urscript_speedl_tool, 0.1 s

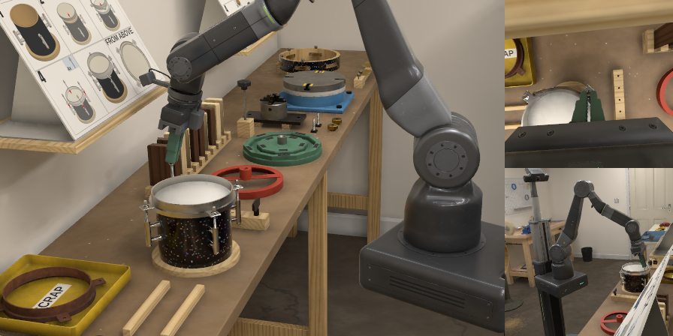R -184 589 1634, -25 97 7, 29 0 96, 4. Base. Camera 1618, -1 36 93, 100 3 0

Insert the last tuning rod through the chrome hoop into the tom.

speedl(in_tool([-0.006, -0.002, 0.026, 0.00, 0.00, 0.00]), a=5)
rq_move(254)
set_base([0.000, 0.000, 0.00])
